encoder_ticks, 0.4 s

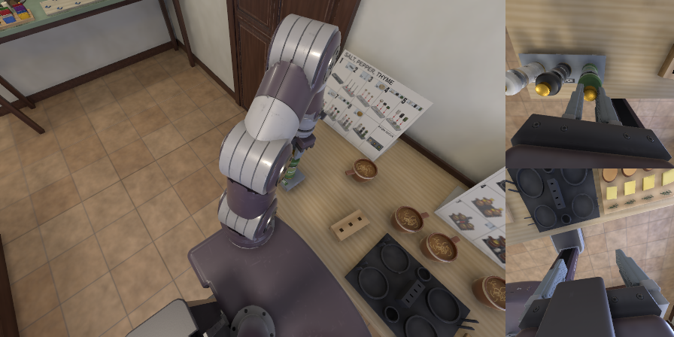R joints 38 -13 19 130 -1 44 -38, 240 -332 1173, 0 -1 -100, 0 -100 1, 94. L joints 25 11 34 108 0 27 147, 353 327 1052, 1 0 -100, -13 -99 0, 25. Torso joints 833. Base. Head 55 60. Camera -21 55 1692, 29 41 -87, 82 -57 0
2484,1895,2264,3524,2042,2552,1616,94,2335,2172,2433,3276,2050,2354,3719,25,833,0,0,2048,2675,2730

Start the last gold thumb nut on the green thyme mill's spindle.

2484,1895,2264,3524,2041,2552,1616,94,2336,2177,2438,3276,2051,2344,3718,12,833,0,0,2048,2673,2730
